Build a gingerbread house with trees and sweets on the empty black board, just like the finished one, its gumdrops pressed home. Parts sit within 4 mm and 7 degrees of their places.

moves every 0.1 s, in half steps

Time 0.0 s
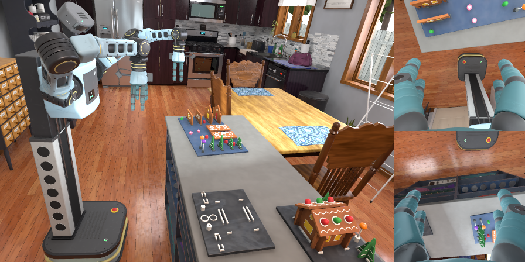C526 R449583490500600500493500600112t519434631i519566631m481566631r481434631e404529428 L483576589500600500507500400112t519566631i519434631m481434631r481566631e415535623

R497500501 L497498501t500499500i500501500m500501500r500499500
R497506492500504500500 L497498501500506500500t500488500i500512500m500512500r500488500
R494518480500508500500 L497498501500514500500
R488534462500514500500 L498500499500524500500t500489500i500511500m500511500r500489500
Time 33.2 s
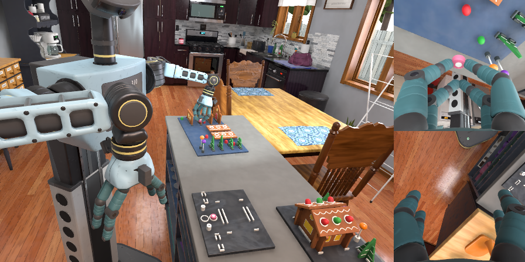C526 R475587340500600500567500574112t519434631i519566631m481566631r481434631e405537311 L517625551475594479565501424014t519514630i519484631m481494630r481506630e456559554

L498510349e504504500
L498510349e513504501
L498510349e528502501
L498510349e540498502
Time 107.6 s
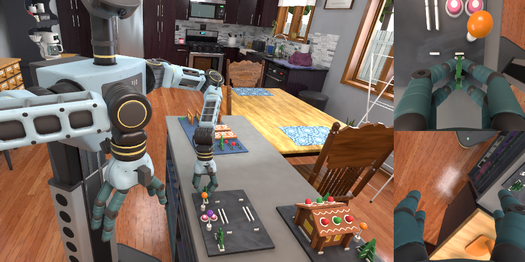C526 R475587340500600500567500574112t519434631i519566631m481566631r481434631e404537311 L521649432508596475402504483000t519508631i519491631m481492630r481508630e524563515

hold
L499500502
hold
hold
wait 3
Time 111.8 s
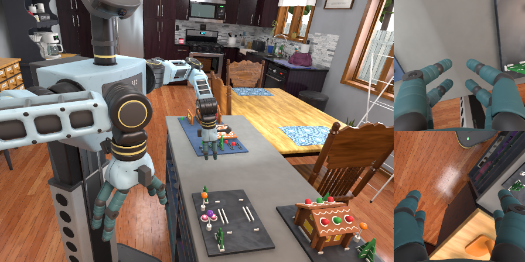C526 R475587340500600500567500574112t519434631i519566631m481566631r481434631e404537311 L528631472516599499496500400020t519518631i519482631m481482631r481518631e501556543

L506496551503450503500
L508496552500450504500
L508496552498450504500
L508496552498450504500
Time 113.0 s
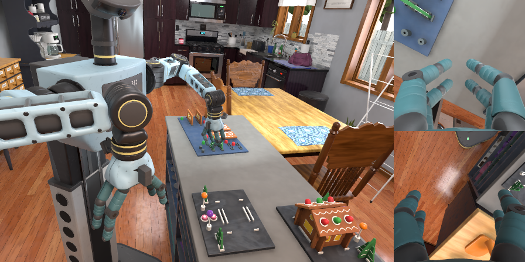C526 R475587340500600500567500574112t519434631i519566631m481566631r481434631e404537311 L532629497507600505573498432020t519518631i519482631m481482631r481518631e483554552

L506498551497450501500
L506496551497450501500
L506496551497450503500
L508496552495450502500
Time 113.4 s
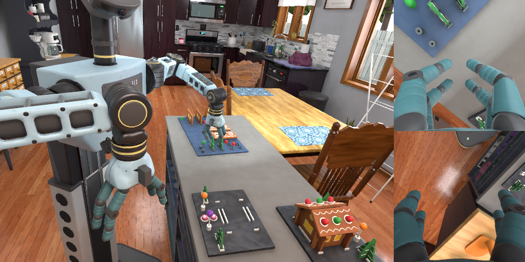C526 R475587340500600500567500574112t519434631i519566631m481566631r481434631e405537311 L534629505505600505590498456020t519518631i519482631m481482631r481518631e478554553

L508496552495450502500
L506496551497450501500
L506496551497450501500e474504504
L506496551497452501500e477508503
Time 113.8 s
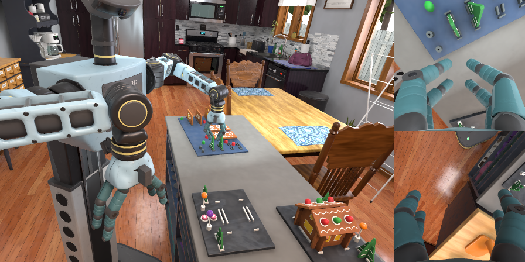C526 R475587340500600500567500574112t519434631i519566631m481566631r481434631e405537311 L535628513503600503599498483020t519518631i519482631m481482631r481518631e473554554

L508496552495450502500
L506498551495450502500
L506498551497452501500
L506500546497456501500
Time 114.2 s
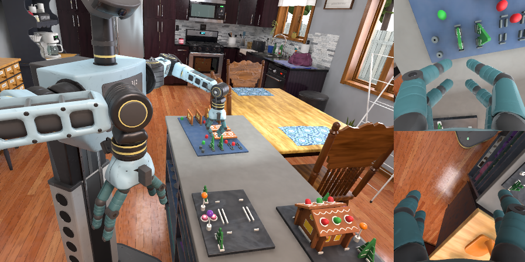C526 R475587340500600500567500574112t519434631i519566631m481566631r481434631e405537311 L536628522501600501599499511020t519518631i519482631m481482631r481518631e470555554

L505504539497462501500
L503514528497474501500
L500522515500484500500
L499518508
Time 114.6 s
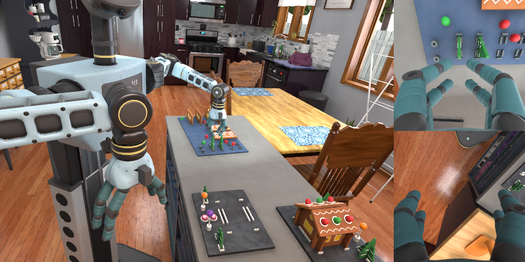C526 R475587340500600500567500574112t519434631i519566631m481566631r481434631e405537311 L537631526500600500597500525020t519518631i519482631m481482631r481518631e469555554

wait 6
L496500498
hold
hold
hold
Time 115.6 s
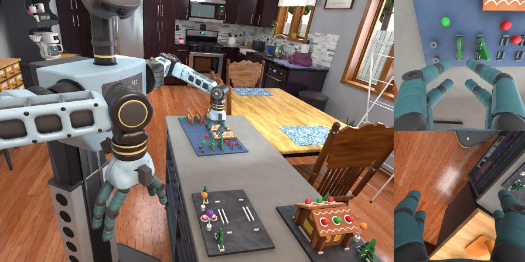C526 R475587340500600500567500574112t519434631i519566631m481566631r481434631e405537311 L537631526500600500597499526020t519518631i519482631m481482631r481518631e469555554

L498512499
L498526499
L497536501
L499538502
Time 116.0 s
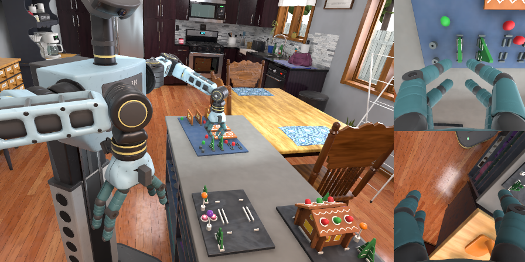C526 R475587340500600500567500574112t519434631i519566631m481566631r481434631e405537311 L537635526500600500597500526020t519518631i519482631m481482631r481518631e470554554

L497532501500500500500
L497526501
hold
hold
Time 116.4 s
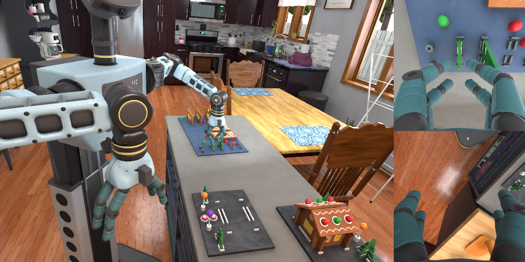C526 R475587340500600500567500574112t519434631i519566631m481566631r481434631e405537311 L537640526500600500597500526020t519518631i519482631m481482631r481518631e472554554

hold
Lt500495500i500504500m500504500r500496500
hold
Lt500495500m500504500
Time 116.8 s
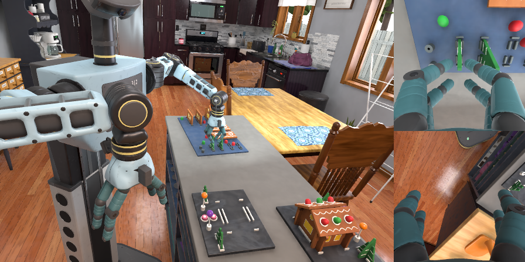C526 R475587340500600500567500574112t519434631i519566631m481566631r481434631e405537311 L537640526500600500597500526014t519515631i519484631m481484631r481515631e473554554

Lt500495500i500504500m500504500r500496500
Lt500495500i500504500m500504500r500496500
Lt500495500m500504500
Lt500495500i500504500m500504500r500496500
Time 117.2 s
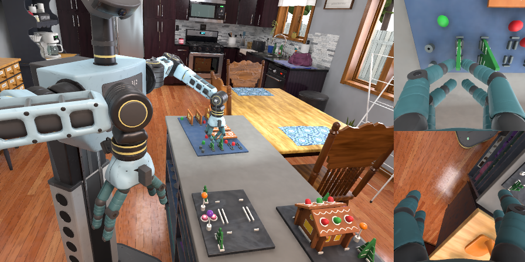C526 R475587340500600500567500574112t519434631i519566631m481566631r481434631e405537311 L537640526500600500597500526005t519509631i519488631m481489631r481511631e473554554

Lt500495500i500504500m500504500r500496500
Lt500500499i500499500m500504500
Lm500504501r500496501
Lt500501499m500504500r500496500
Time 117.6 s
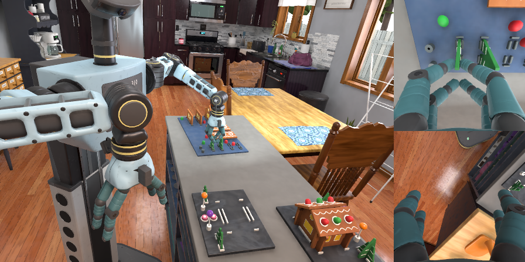C526 R475587340500600500567500574112t519434631i519566631m481566631r481434631e405537311 L537640526500600500597500526005t519508631i519487631m481493631r481508631e472554554

Lt500494499i500508498m500504498r500496498
Lt500490497i500514495m500510494r500490494
Lt500488495i500518493m500514492r500486492
Li500517492
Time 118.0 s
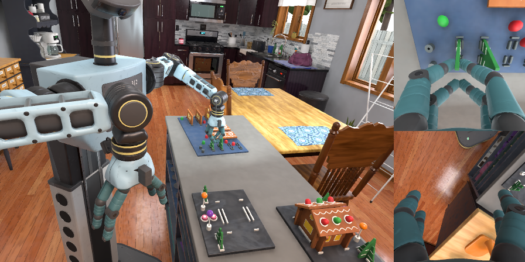C526 R475587340500600500567500574112t519434631i519566631m481566631r481434631e405537311 L537640526500600500597500526001t519506631i519489631m481494630r481506630e473554554

Lt500489495i500517492
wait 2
L498486499e491508500
L498470499
L498446495500502500500
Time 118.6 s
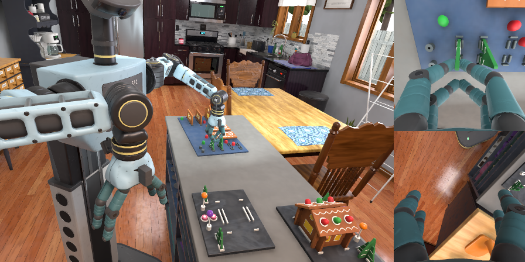C526 R475587340500600500567500574112t519434631i519566631m481566631r481434631e405537311 L537638526500600500597500526000t519505631i519489631m481494630r481506630e472555554

L495430481499506502500
L494436443499518502500
L492454403500532500500
L490472373500542500500
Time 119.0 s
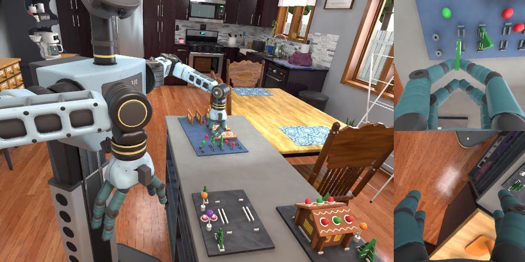C526 R475587340500600500567500574112t519434631i519566631m481566631r481434631e405537311 L537628519500600500598500518000t519505631i519489631m481494630r481506630e472555554

L487480359500546500500
L486482357499546502500
L486484357497546501500
L486484357497546501500
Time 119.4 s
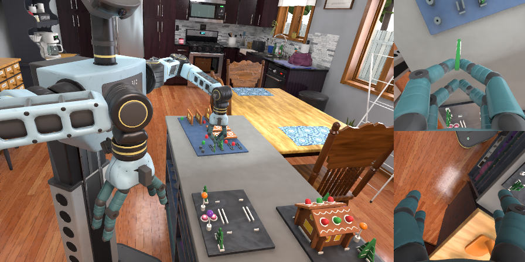C526 R475587340500600500567500574112t519434631i519566631m481566631r481434631e405537311 L535625496500600501600500492000t519505631i519489631m481494630r481506630e485554551

L484484356498546499500
L485482354498546499500e616494435
L485484354498546499500e618490420
L487484355498546499500e612486407
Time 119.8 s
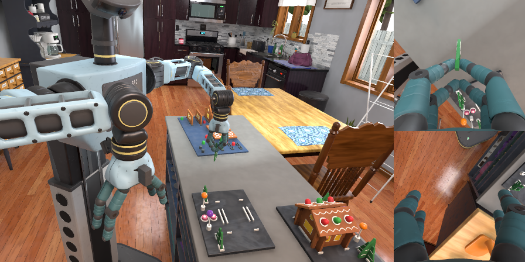C526 R475587340500600500567500574112t519434631i519566631m481566631r481434631e405537311 L533623472500600501594500467000t519505631i519489631m481494630r481506630e504553541

L486484357498548499500e605486395
L488482357497548501500e595488387
L486482357497546501500e584488377
L487482355497546501500
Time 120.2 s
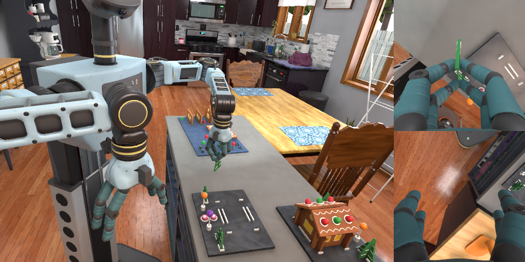C526 R475587340500600500567500574112t519434631i519566631m481566631r481434631e404537311 L532620449500600501582501443000t519505631i519489631m481494630r481506630e520551523

L487484355498546499500
L487482355498546499500
L486484357498546499500
L486484357496546498500
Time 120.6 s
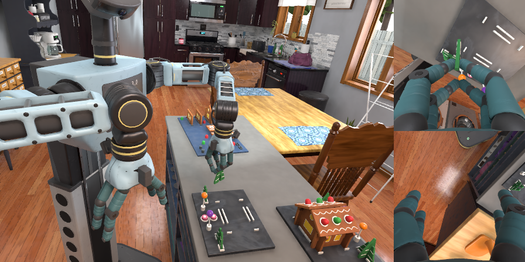C526 R475587340500600500567500574112t519434631i519566631m481566631r481434631e404537311 L530618425500600501565501424000t519505631i519489631m481494630r481506630e529550500

L487484355496546498500
L489482356496546500500
L488484357497548501500
L488490357498546499500
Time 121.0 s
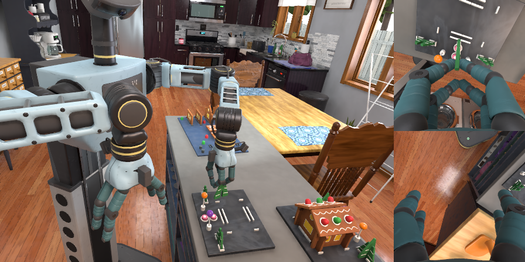C526 R475587340500600500567500574112t519434631i519566631m481566631r481434631e404537311 L528615401499600501542501409000t519505631i519489631m481494630r481506630e530551477

L487500364496544498500
L489524390496536498500
L494544423496526498500
L497552457
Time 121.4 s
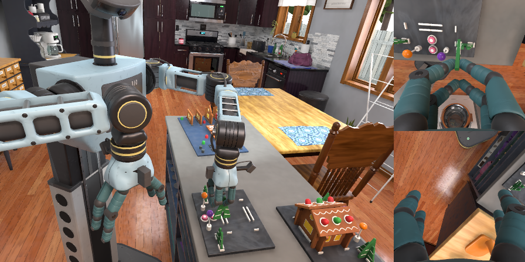C526 R475587339500600500567500574112t519434631i519566631m481566631r481434631e404537311 L526618381499600501522501402000t519505631i519489631m481494630r481506630e524554457

L499546482496508498500
L502530496
hold
hold
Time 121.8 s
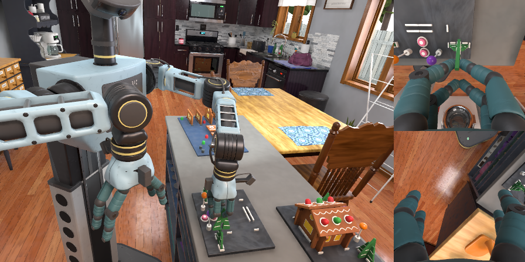C526 R475587340500600500567500574112t519434631i519566631m481566631r481434631e404537311 L526624379500600500518500402000t519505631i519489631m481494630r481506630e523557455

hold
hold
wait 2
L499498506
hold
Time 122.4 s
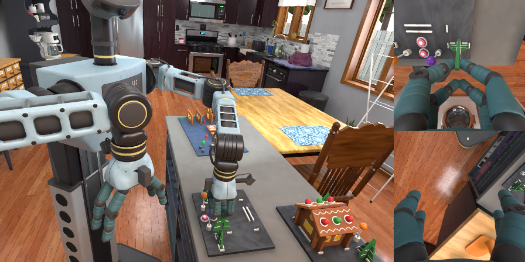C526 R475587340500600500567500574112t519434631i519566631m481566631r481434631e404537311 L526624379500600500518500402000t519505631i519489631m481494630r481506630e523557455

hold
L500500504
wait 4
L499498502501498498500
L499500502503498499500
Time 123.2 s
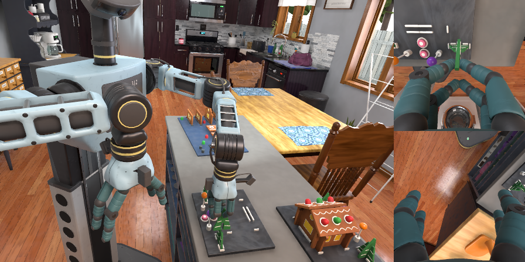C526 R475587340500600500567500574112t519434631i519566631m481566631r481434631e404537311 L527624379500600500518500402000t519505631i519489631m481494630r481506630e523557455

L498500499503498499500
L498502499503498499500
L498502499503498499500
L499504502
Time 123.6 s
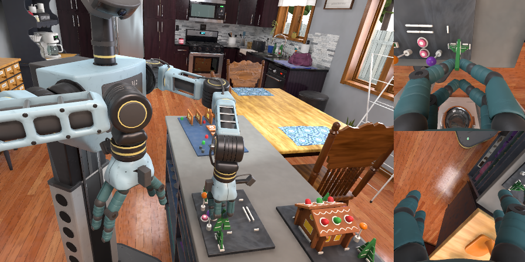C526 R475587339500600500567500574112t519434631i519566631m481566631r481434631e404537311 L527625379500600502520502402000t519505631i519489631m481494630r481506630e522557454

L499506502
L498510504500498500500
L498512504
L498514504
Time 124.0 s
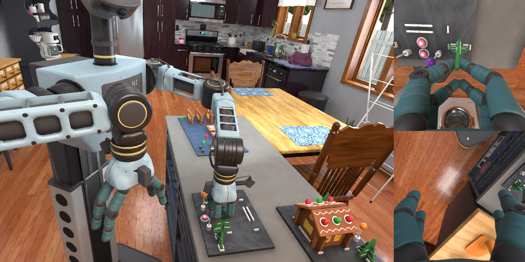C526 R475587340500600500567500574112t519434631i519566631m481566631r481434631e404537311 L527626379500600502521502402000t519505631i519489631m481494630r481506630e522558453

L499514502
L499512502
L499512502
L498512504
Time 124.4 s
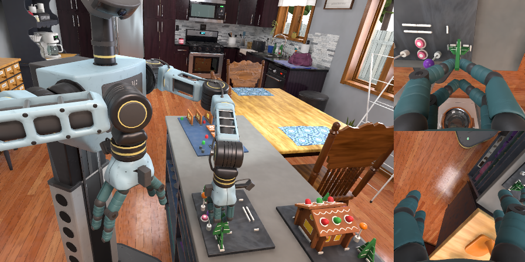C526 R475587339500600500567500574112t519434631i519566631m481566631r481434631e404537311 L527629379500600502521502402000t519505631i519489631m481494630r481506630e522559453

L498512504
L498512504
L499514502
L499514502
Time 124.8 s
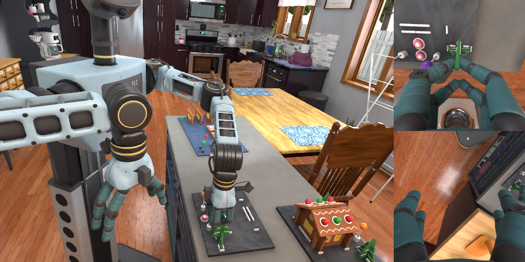C526 R475587340500600500567500574112t519434631i519566631m481566631r481434631e404537311 L527631379500600502521502402000t519505631i519489631m481494630r481506630e521560453

L499514502
L498512504
L498512504
L498512504
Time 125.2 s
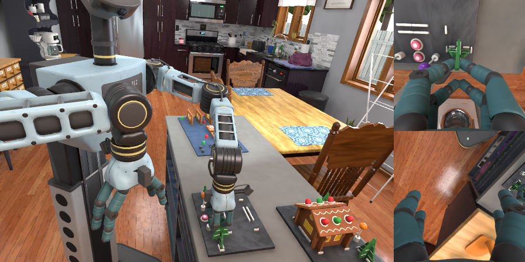C526 R475587339500600500567500574112t519434631i519566631m481566631r481434631e404537311 L527633379500600502521502402000t519505631i519489631m481494630r481506630e521561452

L498514504
L498514504
L499512502
L499512502
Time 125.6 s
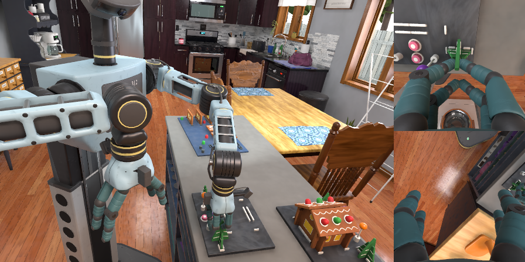C526 R475587340500600500567500574112t519434631i519566631m481566631r481434631e404537311 L527636379500600502521502402000t519505631i519489631m481494630r481506630e521562452

L499512502
L498512504
L498512504
L498514504
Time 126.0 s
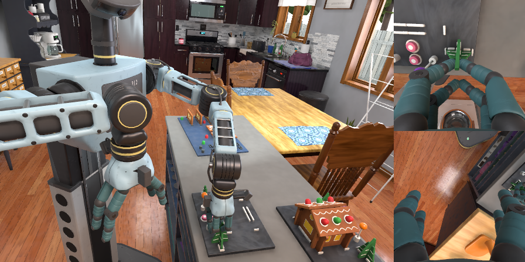C526 R475587340500600500567500574112t519434631i519566631m481566631r481434631e404537311 L527638379500600502521502402000t519505631i519489631m481494630r481506630e520563452

L499514502
L499512502
hold
L498498504
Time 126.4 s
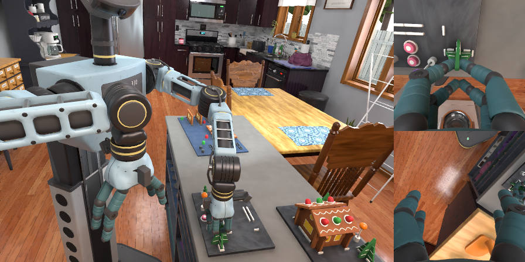C526 R475587340500600500567500574112t519434631i519566631m481566631r481434631e404537311 L527639378501600502521502402000t519505631i519489631m481494630r481506630e520564451

hold
hold
hold
hold
hold
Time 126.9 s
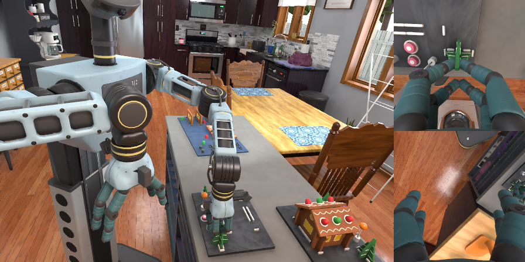C526 R475587340500600500567500574112t519434631i519566631m481566631r481434631e404537311 L527639379501600502521502402000t519505631i519489631m481494630r481506630e520564451

Lt500493497i500510496m500508496r500492496
L499498502t500499499i500502499m500501499r500499499
Lt500502500i500498500m500498500r500502500
Lt500504500i500497500m500496500r500504500
L498498504t500509500i500493500m500493500r500508500
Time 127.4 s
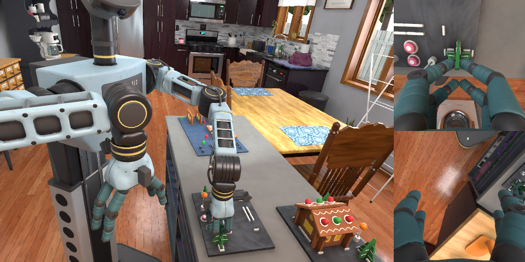C526 R475587339500600500567500574112t519434631i519566631m481566631r481434631e404537311 L527639378500600502521502402007t519509631i519486631m481491630r481509630e520564451

Lt500510500i500492500m500492501
Lt500507500i500497500r500506501
Li500501500
Lm500498500r500502501
hold
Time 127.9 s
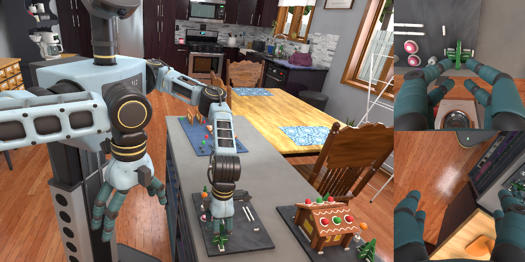C526 R475587340500600500567500574112t519434631i519566631m481566631r481434631e404537311 L527639379500600502521502402018t519517631i519483631m481484631r481515631e520564452

L499486502m500499500r500501500
L499466502
L500444511500498500500t500499500
L501428522500494500500
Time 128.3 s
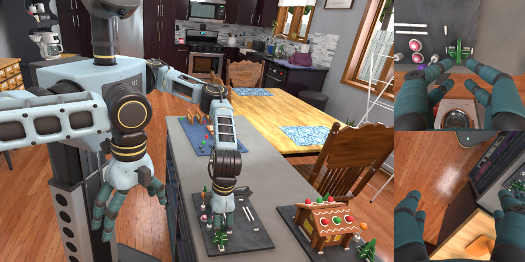C526 R475587339500600500567500574112t519434631i519566631m481566631r481434631e404537311 L527633379501600502521502402018t519517631i519483631m481484631r481516631e521562452

L507432553500486500500t500501500i500499500m500498500r500502500
L511456590500474500500
L517480621500464500500
L520494640500458500500
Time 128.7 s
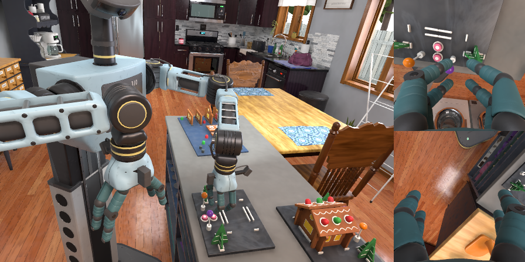C526 R475587339500600500567500574112t519434631i519566631m481566631r481434631e404537311 L529626393501600501535501406020t519518631i519482631m481482631r481518631e527557465

L519498646501456503500
L519500646501456503500
L519502646502456501500
L519502646502454501500
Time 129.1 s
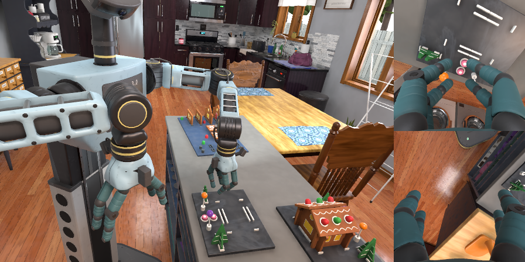C526 R475587340500600500567500574112t519434631i519566631m481566631r481434631e404538311 L533626416501600501557500418020t519518631i519482631m481482631r481518631e531555488

L519502648502454501500
L519502648502454501500
L519502648502456501500
L519502646502456501500e448492626
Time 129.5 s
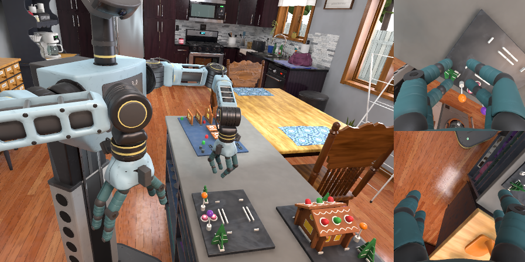C526 R475587340500600500567500574112t519434631i519566631m481566631r481434631e404538311 L536627440501600501576500435020t519518631i519482631m481482631r481518631e526554511

L518502645501456503500e437494621
L518502645502454501500e428492615
L518502645502454501500
L519502646502454501500
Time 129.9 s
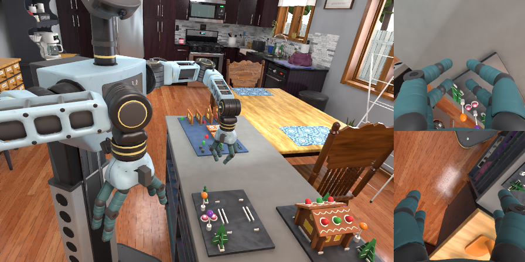C526 R475587340500600500567500574112t519434631i519566631m481566631r481434631e404538311 L539627463500600500590500456020t519518631i519482631m481482631r481518631e515553530

L519502646502456501500
L519502646502456501500
L519502646500456500500
L519502646500456500500
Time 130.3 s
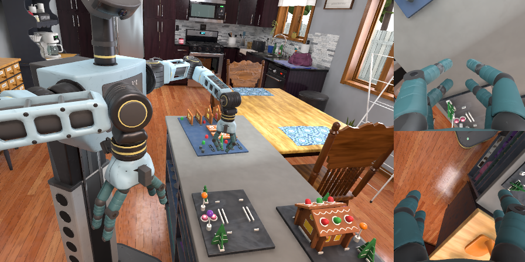C526 R475587340500600500567500574112t519434631i519566631m481566631r481434631e404537311 L543627486500600500598500479020t519518631i519482631m481482631r481518631e499554544

L519502646503454499500
L518500645503454499500
L518500645503454499500
L518500645500456500500
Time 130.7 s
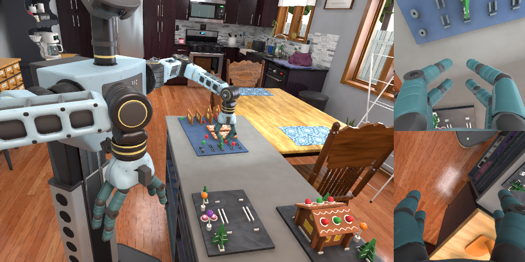C526 R475587340500600500567500574112t519434631i519566631m481566631r481434631e404537311 L546627510500600500600500505020t519518631i519482631m481482631r481518631e486554551

L518504634500460500500
L516508618502464501500e466504507
L509514589503472499500
L507520555
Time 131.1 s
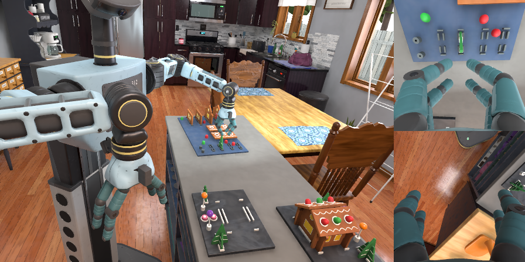C526 R475587340500600500567500574112t519434631i519566631m481566631r481434631e404537311 L549629528500600499597501524020t519518631i519482631m481482631r481518631e479554553

L501520527
L500514511
hold
hold
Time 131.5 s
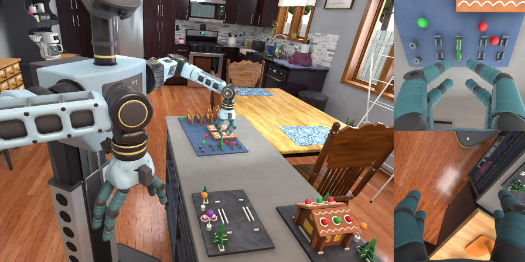C526 R475587340500600500567500574112t519434631i519566631m481566631r481434631e405537311 L549631530500600500597500526020t519518631i519482631m481482631r481518631e479555553

L497500501500498500500
hold
hold
L496518498
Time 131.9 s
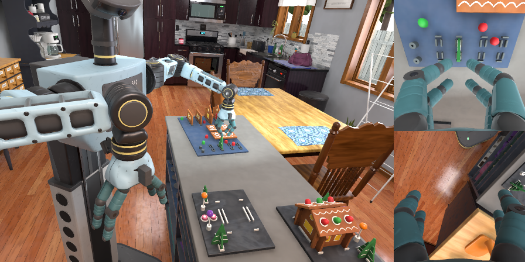C526 R475587340500600500567500574112t519434631i519566631m481566631r481434631e405537311 L549632530500600500596500527020t519518631i519482631m481482631r481518631e479555553

L497538497
L496546498
L496542498
L498526499
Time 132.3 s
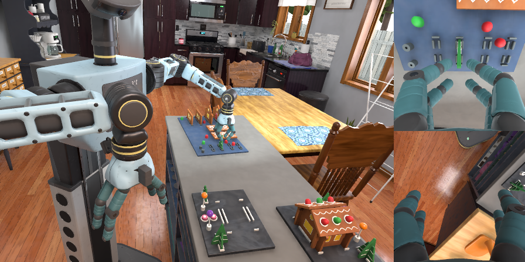C526 R475587340500600500567500574112t519434631i519566631m481566631r481434631e405537311 L549639530500600500596500527020t519518631i519482631m481482631r481518631e481555552

hold
hold
Lt500495500i500506500m500505500r500495500
hold
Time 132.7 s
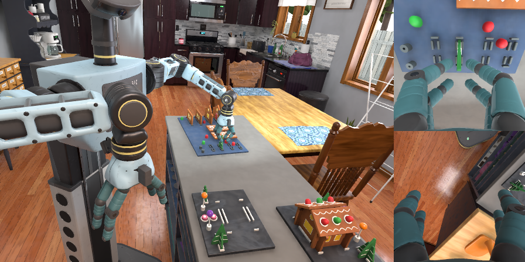C526 R475587340500600500567500574112t519434631i519566631m481566631r481434631e404537311 L549640530500600500596500527015t519516631i519484631m481484631r481516631e482555552

Lt500495500m500505500r500495500
Lt500495500i500506500m500505500r500495500
Lt500495500i500506500m500505500r500495500
Lt500495500i500506500m500505500r500495500
